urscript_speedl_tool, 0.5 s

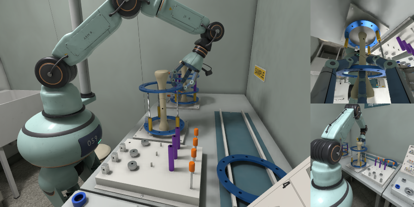R 91 175 712, -56 82 -12, -22 -28 -93, 27, tips 0 -22 146, 18 10 146, -19 11 146. Base. Camera 349, -2 33 94, 100 6 0

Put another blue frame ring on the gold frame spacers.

speedl(in_tool([0.011, -0.008, -0.010, 0.00, 0.00, 0.00]), a=5)
rq_move(212)
set_thumb([0.000, 0.001, 0.004])
set_index([0.005, 0.003, 0.002])
set_middle([-0.002, 0.002, 0.003])
set_base([0.000, 0.000, 0.000])
